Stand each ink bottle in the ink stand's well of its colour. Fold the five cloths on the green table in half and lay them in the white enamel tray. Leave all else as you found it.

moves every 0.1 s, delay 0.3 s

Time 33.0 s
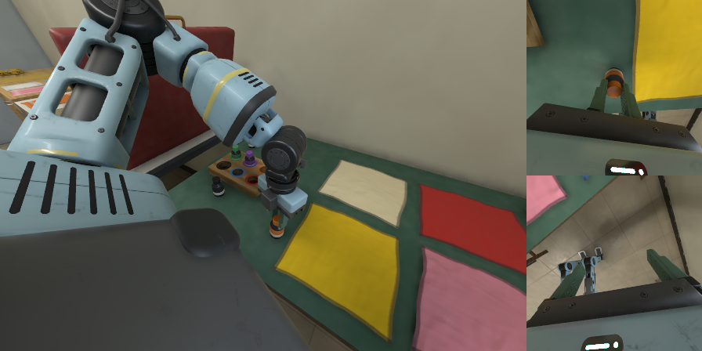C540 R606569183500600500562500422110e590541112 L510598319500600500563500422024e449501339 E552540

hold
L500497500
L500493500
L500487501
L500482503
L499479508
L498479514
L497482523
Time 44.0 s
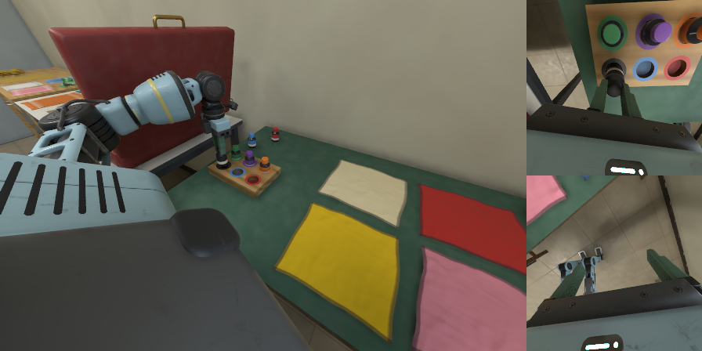C540 R606569183500600500562500422110e590541112 L462587386500600500563500422024e404544337 E552540

hold
L500500500
L500501500
L501502501
L501503501
L501503500
L500504500
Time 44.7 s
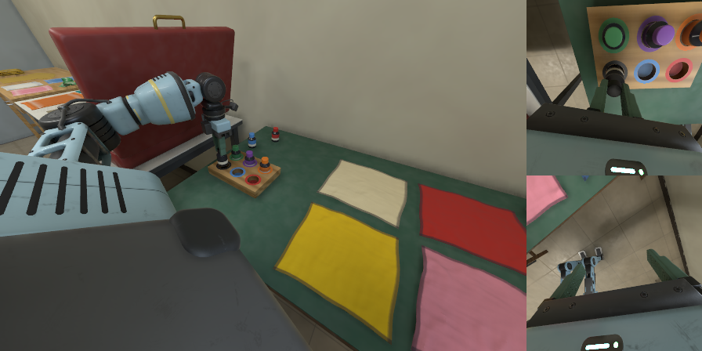C540 R606569183500600500562500422110e590541112 L462588387500600500563500422024e404543337 E552540

L500505500
L500505500
L500506500
L500507500
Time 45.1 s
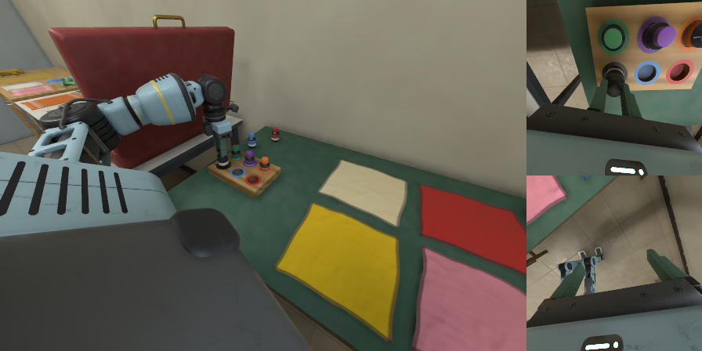C540 R606569183500600500562500422110e590541112 L463589387500600500563500422024e404543337 E552540

L500507500
L500507500
L500505500
L500503500
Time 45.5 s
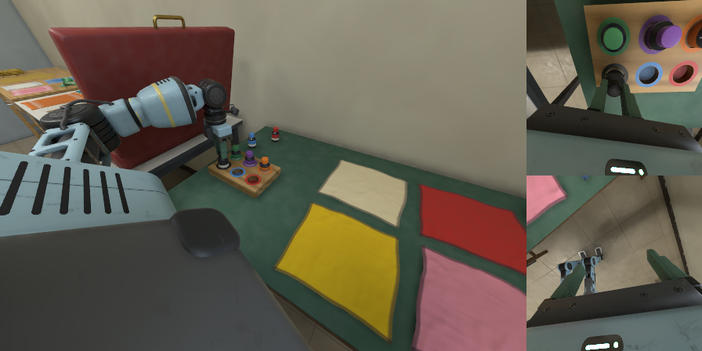C540 R606569183500600500562500422110e590541112 L463592387500600500563500422024e404544337 E552540

hold
hold
L500503500500501500527
hold
